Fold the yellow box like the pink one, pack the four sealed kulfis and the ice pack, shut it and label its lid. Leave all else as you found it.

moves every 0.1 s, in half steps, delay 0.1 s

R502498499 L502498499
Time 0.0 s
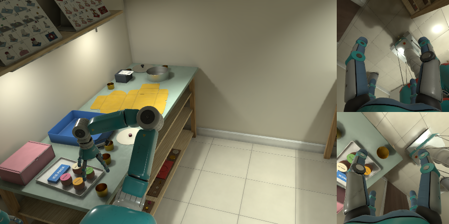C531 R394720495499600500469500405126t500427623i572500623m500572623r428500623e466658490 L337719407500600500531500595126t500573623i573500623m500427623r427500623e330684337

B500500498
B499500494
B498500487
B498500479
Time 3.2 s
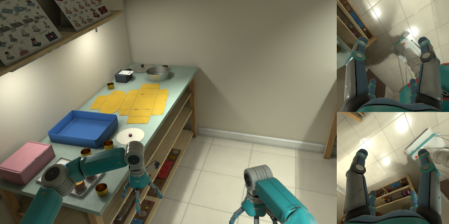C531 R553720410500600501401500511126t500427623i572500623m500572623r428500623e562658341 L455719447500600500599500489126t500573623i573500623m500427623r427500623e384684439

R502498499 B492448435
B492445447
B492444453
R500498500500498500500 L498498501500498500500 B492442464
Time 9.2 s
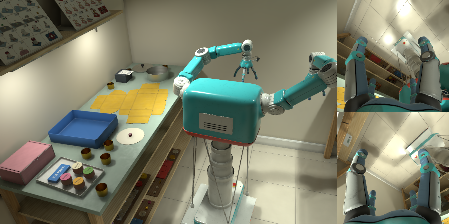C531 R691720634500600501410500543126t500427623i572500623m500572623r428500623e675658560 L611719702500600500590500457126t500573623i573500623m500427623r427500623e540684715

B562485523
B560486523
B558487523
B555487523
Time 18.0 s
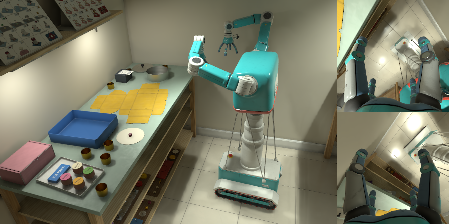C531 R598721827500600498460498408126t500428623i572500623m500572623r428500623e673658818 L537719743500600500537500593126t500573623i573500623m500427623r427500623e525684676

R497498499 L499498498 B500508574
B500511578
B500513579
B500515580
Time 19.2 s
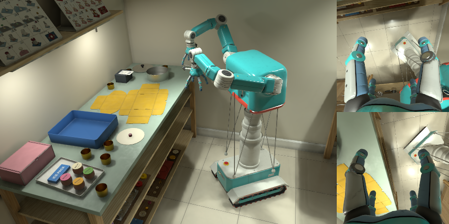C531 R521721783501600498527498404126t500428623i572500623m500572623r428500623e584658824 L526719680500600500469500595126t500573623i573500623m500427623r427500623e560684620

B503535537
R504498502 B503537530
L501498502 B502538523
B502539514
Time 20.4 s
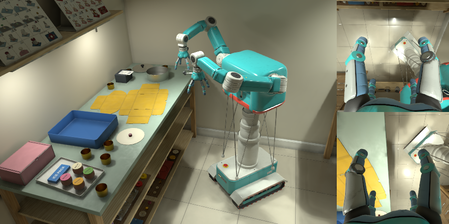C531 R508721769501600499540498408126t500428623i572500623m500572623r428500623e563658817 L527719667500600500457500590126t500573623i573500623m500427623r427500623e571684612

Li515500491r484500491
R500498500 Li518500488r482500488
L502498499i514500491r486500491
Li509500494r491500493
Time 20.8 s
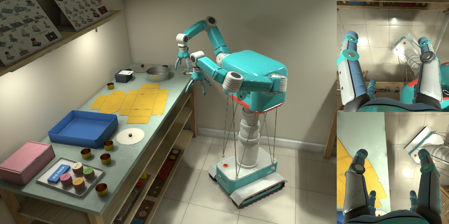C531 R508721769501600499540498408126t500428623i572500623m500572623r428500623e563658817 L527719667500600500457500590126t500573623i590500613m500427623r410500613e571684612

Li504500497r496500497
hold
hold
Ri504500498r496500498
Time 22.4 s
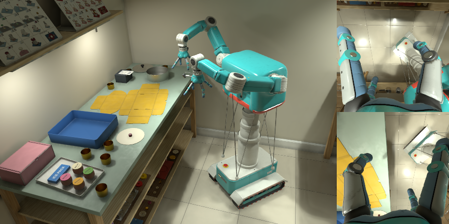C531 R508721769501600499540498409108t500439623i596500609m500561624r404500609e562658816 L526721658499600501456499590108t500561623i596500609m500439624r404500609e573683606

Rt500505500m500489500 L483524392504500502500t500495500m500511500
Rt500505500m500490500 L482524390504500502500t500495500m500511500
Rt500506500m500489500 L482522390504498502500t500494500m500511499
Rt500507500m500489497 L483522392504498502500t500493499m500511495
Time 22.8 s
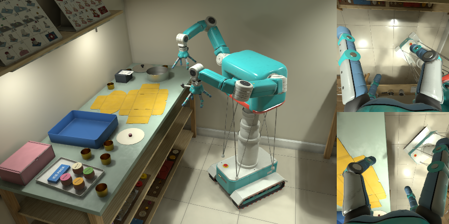C531 R508721769501600499540498409089t500447623i596500609m500549624r404500609e562658817 L521727635498600505456495590088t500553624i596500609m500452623r404500609e580688592

Rt500508500m500489493 L483524392504498502500t500492500m500512492
Rt500508499m500488489 L482524390505498504500t500492499m500513489
Rt500507497m500489490 L483522392505500504500t500492497m500512492
Rt500508494m500489494 L484520396504500502500t500491494m500511496
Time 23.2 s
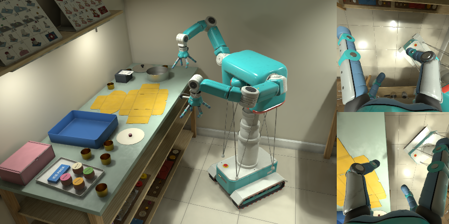C531 R508721769501600499540498409064t500457623i596500609m500534615r404500609e562658817 L517732611495600509455490589062t500544623i596500609m500468614r404500609e586693583

Rt500510492m500490498 L487518416503500501500t500490491m500509498
Rt500512491m500495500 L492512439501498502500t500488491m500506499
Rt500510494m500496500 L496506467t500490494
Rt500507497 L500500488500500500500t500493497m500501500
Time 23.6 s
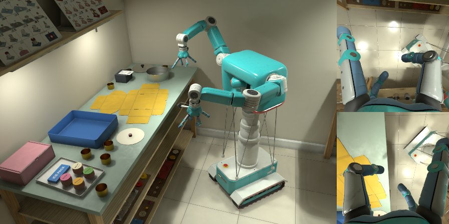C531 R508721769501600499540498409041t500470613i596500609m500524611r404500609e562658817 L514736595494599511454488588038t500530613i596500609m500478611r404500609e588696580

Rt500505499 Lt500495499
Rt500505500m500499500 Lt500498500
Rt500496501m500495498 Lt500500499i499500500m500508496r502500501
Rt500502500m500499500 Lt500498500i501500499m500500501r500500499
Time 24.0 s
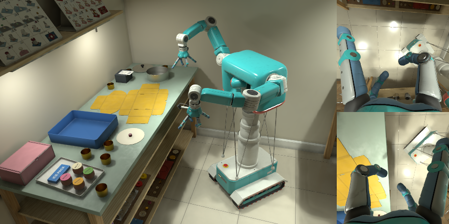C531 R508721769501600499540498409032t500477612i596500609m500522611r404500609e562658817 L514736594495599511455488588032t500524611i595500609m500478611r404500609e588696581

R503496501 L501494502i502500498m500499501r499500499
Rt500504499 L502492503
R503496501
Rm500501500 Lm500499500
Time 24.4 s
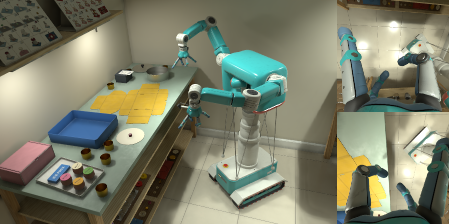C531 R508720769501600499540498409030t500478611i596500609m500521611r404500609e563658817 L514735595495599511455488588029t500522611i594500610m500479611r403500608e588696581

hold
hold
hold
R501498497497500499500
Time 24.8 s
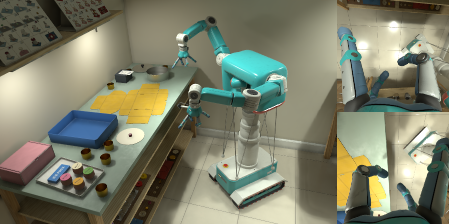C531 R508720769501600499540498409030t500478611i596500609m500522611r404500609e563658817 L514735595495599511455488588030t500522611i594500610m500479611r403500608e588696581

R498498489491500501500
R496500479484498501500e496508505
R493500471477498501500e494510506
R491498463471498499500e492514510
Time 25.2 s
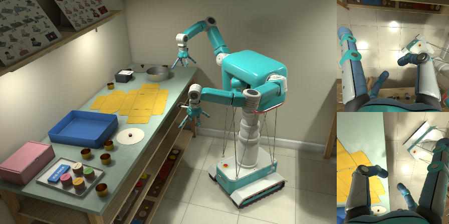C531 R507721765501600490541491409030t500478611i596500609m500522611r404500609e562659817 L514736595495599511455488588030t500522611i594500610m500479611r403500608e588696581

R487494454465498501500e489518512
R482490445459498503500e487522513
R477484439453500504500e486526516
R471476436446504504500e483530518
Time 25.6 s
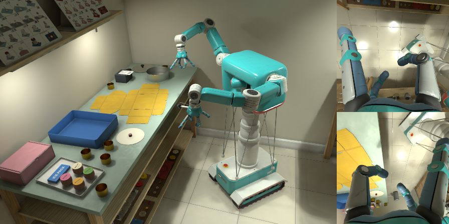C531 R504719754500593464543467416030t500478611i596500609m500522611r404500609e560662820 L514736595495599511455488588030t500522611i594500610m500479611r403500608e588696581

R463466436442506506500e480532517
R455458436439510508500e479534516
R445448440437516509500e476538515
R433442448436520508500e473542513
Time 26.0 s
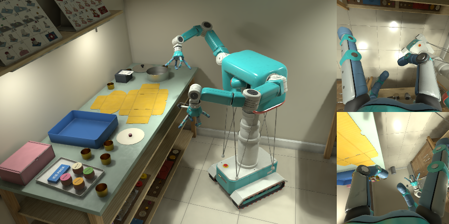C531 R495712739492569428541437434030t500478611i596500609m500522611r404500609e556669823 L514735595495599511455488588030t500522611i594500610m500479611r403500608e588696581

R425436458434526509500
R420432464437528512500
R424424466440528517500
R429428467444526519500
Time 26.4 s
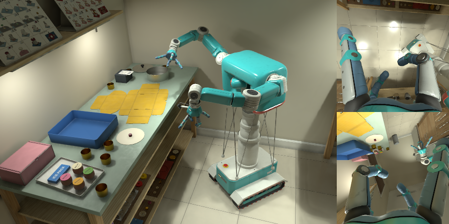C531 R478697730473528408538415463030t500478611i596500609m500522611r404500609e549679826 L514735595495599511455488588030t500522611i594500610m500479611r403500608e588696581

R432436468451528517500e451550491
R432452468463530509500e446548482
R436472463475532502500e442546473
R440498455487532494500e439546463
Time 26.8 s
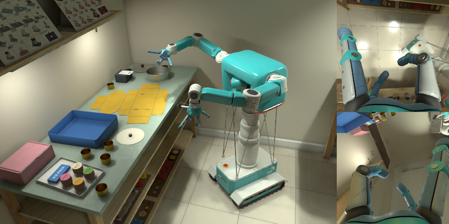C531 R462685723452496412541410482030t500478611i596500609m500522611r404500609e539690824 L514735595495599511455488588030t500522611i594500610m500479611r403500608e588696581

R452518443501526487500e437538453
R463532431513522480500e437522443
R475534428523518476500e441510438
R487524435529516474500
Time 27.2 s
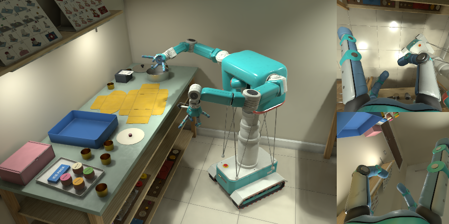C531 R452691710437505422526407473030t500478611i596500609m500522611r404500609e526697814 L514736595495599511455488588030t500522611i594500610m500479611r403500608e588696581

R498520444533514474500
R510530460543514478500
R513554494560514483500
R514576536575510488500e494466475
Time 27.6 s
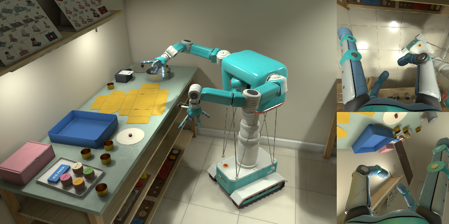C531 R452698699433536435507416446030t500478611i596500609m500522611r404500609e516694801 L514736595495599511455488588030t500522611i594500610m500479611r403500608e588696581

R517584567581506489500e502466489 L501496502
R519578571580500484500e496480483
R510566538570492476500e481488455
R498550489552482469500e469496430
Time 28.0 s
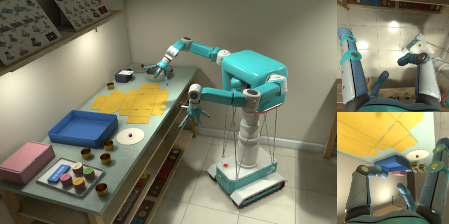C531 R455716712438572469498459409030t500478611i596500609m500522611r404500609e515688797 L514735595495599511455488588030t500522611i594500610m500479611r403500608e588696581

R496536460534478468500
R502530451525476472500
R509526451520476473500
R515520453519474474500
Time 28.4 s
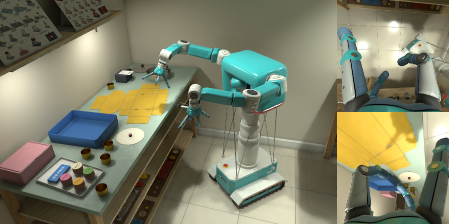C531 R455726705461590481508483402030t500478611i596500609m500522611r404500609e509688781 L514736595495599511455488588030t500522611i594500610m500479611r403500608e588696581

R519516452515474476500
R522514457511474476500e492500436
R525510461509476477500e496496438
R526506462509476480500e499500443
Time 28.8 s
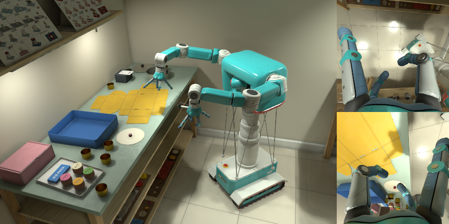C531 R460730695482597486524490403030t500478611i596500609m500522611r404500609e506689766 L514735595495599511455488588030t500522611i594500610m500479611r403500608e588696581

R525506465505478482500e499506451
R523504469504480483500e501502454
R522500474503482486500e503500460
R519500478502486489500e504502469
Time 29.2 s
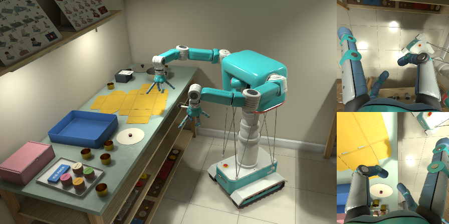C531 R465732687498599488538490408030t500478611i596500609m500522611r404500609e506689755 L514735595495599511455488588030t500522611i594500610m500479611r403500608e588696581

R517500482502488492500e504502476
R513498487500492493500
R511496491500494496500
hold
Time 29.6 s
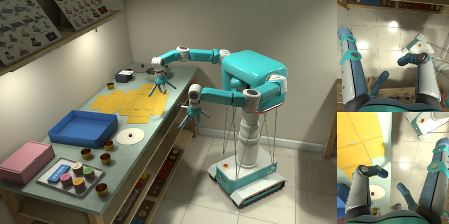C531 R468732684505599489544488411030t500478611i596500609m500522611r404500609e506689749 L514735595495599511455488588030t500522611i594500610m500479611r403500608e588696581

R502498499
R502496499500500500500
hold
hold
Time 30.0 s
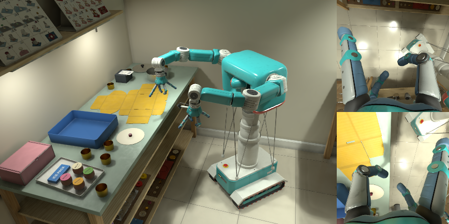C531 R468732683506599489545488412030t500478611i596500609m500522611r404500609e506689748 L514735595495599511455488588030t500522611i594500610m500479611r403500608e588696581

R501498502 B500500499
B500500493
B500500482
B500500469
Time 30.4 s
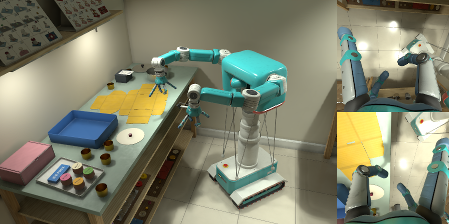C531 R468732684506599489544488411030t500478611i596500609m500522611r404500609e507689749 L513736596495599511456488589030t500522611i594500610m500479611r403500608e587696581

R500496504 L500496504 B500499459
R500496504 B500497450
B500495441
R501498502 B500493434
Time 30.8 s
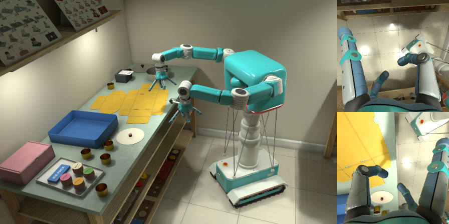C531 R468732704504599489532488406030t500478611i596500609m500522611r404500609e513689761 L500735610496599512468488594030t500522611i594500610m500479611r403500608e574696585

L499498503 B500491430
R501498502 B500488428
B500485428
B500482430
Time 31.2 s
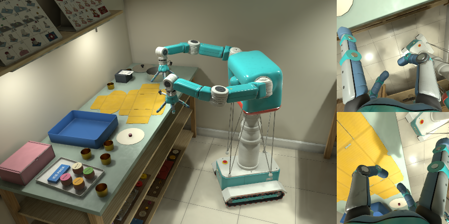C531 R472732737501599488510488401030t500478611i596500609m500522611r404500609e528689781 L482735638499599512489488599030t500522611i594500610m500479611r403500608e549696596

B499479433
B498476438
B498473442
B498470448
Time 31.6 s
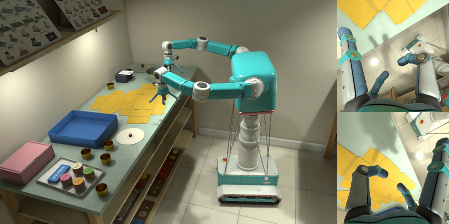C531 R481732765499599488489488401030t500478611i596500609m500522611r404500609e546690797 L470735666502599512510488599030t500522611i594500610m500479611r403500608e527696612

B498467459
R499498498 B497465471
R501496497 B497463483
B496462491
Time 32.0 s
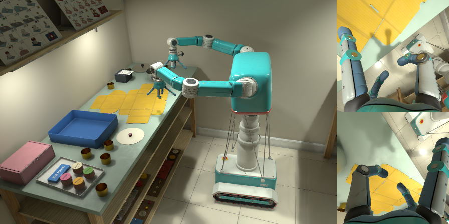C531 R488732781497599488477488403030t500478611i596500609m500522611r404500609e560690806 L465736684503599511523488597030t500522611i594500610m500479611r403500608e513696625

L504496500 B498461498
L502496496 B506461503
B518460513
R493502500 B529461527
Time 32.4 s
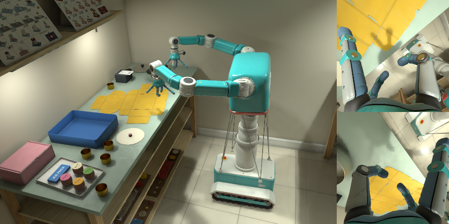C531 R489732787496599488473488404030t500478611i596500609m500522611r404500609e562689808 L463735691503599512527488596030t500522611i594500610m500479611r403500608e508696630

L497500495 B539462533
B548464539
R502498499 B556465542
B561468545
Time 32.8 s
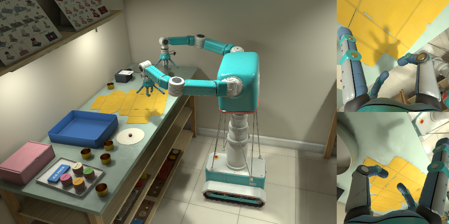C531 R469732790497599488475488404030t500478611i596500609m500522611r404500609e544689812 L444735693503599512525488596030t500522611i594500610m500479611r403500608e492696633

B563470546
R502496499 B563472546
L503496498 B561474544
B556476543
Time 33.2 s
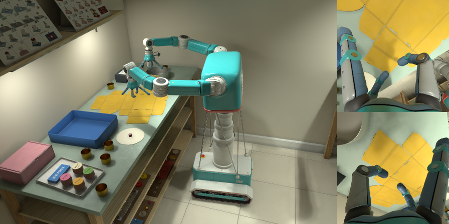C531 R437732790498599488480488403030t500478611i596500609m500522611r404500609e512690817 L418735693503599512520488597030t500522611i594500610m500479611r403500608e470696635

B549478541
B541479539
B531480536
B519481533
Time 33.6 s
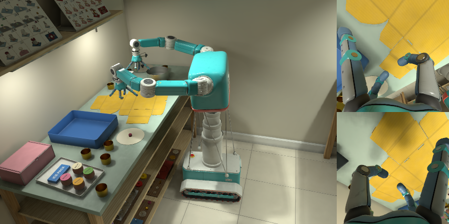C531 R414732790498599488484488402030t500478611i596500609m500522611r404500609e486689819 L398736692502599512516488598030t500522611i594500610m500479611r403500608e451696636

B507481530
hold
L502496496
hold
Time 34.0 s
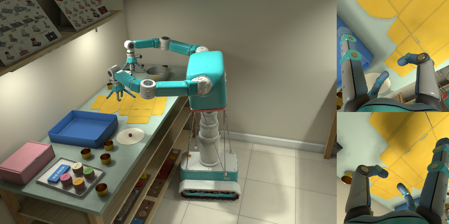C531 R407732783499599488490488401030t500478611i596500609m500522611r404500609e474689817 L397735684502599512510488599030t500522611i594500610m500479611r403500608e451696632

hold
hold
hold
hold
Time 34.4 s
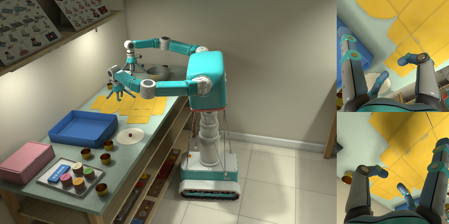C531 R407732783499599488490488401030t500478611i596500609m500522611r404500609e474690817 L396735684502599512510488599030t500522611i594500610m500479611r403500608e451696632

hold
hold
R500522504 L501518509 B500500500
R498550508 L500542522
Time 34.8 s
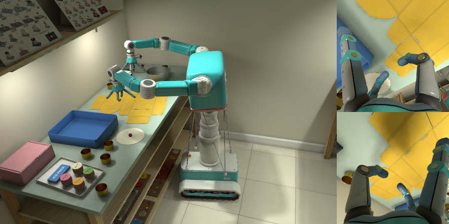C531 R407732783499599488490488401030t500478611i596500609m500522611r404500609e474690817 L396736685501599512510488599030t500522611i594500610m500479611r403500608e451696632

R494576513 L494566532
R498582511 L498570534
R500586512 L501574531501500502500
R498588511e500542507 L497580525
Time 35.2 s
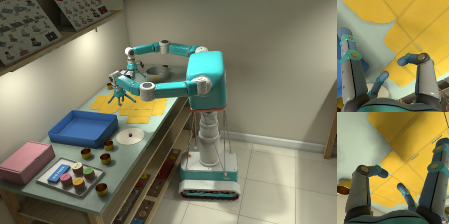C531 R405749786499599488490488401030t500478611i596500609m500522611r404500609e473697819 L396750691501599512510488599030t500522611i594500610m500479611r403500608e449702636

R498586508e499536503 L498578515
R502578503e497540499 L502570506
R503562501e499538498 L503558501
R499544498e500528496 L502542499
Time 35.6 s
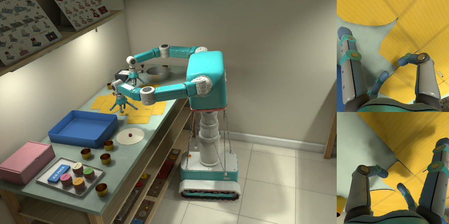C531 R406768787499599488490488401030t500478611i596500609m500522611r404500609e474706820 L395767694501599512510488599030t500522611i594500610m500479611r403500608e449711639

R499520498e500512496 L502520499
hold
R502496499
hold
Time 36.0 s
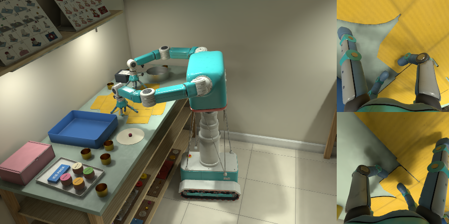C531 R405772787499599488490488401030t500478611i596500609m500522611r404500609e473710819 L395771694501599512510488599030t500522611i594500610m500479611r403500608e449714639

hold
hold
R501508497 L503508498
R498518497 L502518496
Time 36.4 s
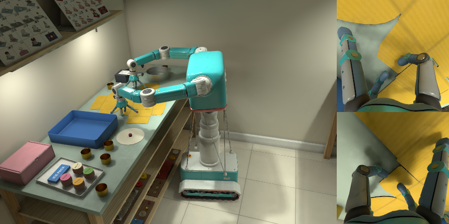C531 R405772787499599488490488401030t500478611i596500609m500522611r404500609e473710819 L395771694501599512510488599030t500522611i594500610m500479611r403500608e449714639

R499518498 L501518497
R502508499498500501500 L500508500
R502506499
Lm500498502
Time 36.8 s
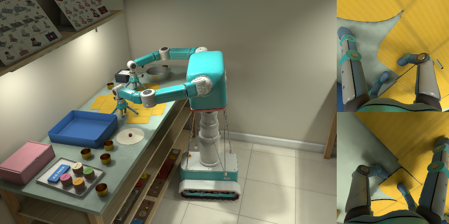C531 R405775787498599488490488401029t500479610i596500609m500522611r404500609e473712818 L395774693501599512510488599029t500522611i594500610m500479609r403500608e449716639

Rt500498502 Lm500498503
hold
Rt500498503
R501504494 L500504504m500497504
